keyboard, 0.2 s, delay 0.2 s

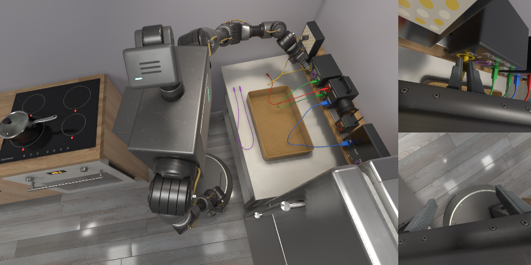R -69 1348 84, -31 88 -36, -95 -24 22, 110. L 518 945 817, 68 68 -27, 13 -48 -87, 10. Base. Camera 1968, -8 90 42, 100 9 0

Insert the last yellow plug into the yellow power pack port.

L> f1 s1 i1 q1 l1 x10
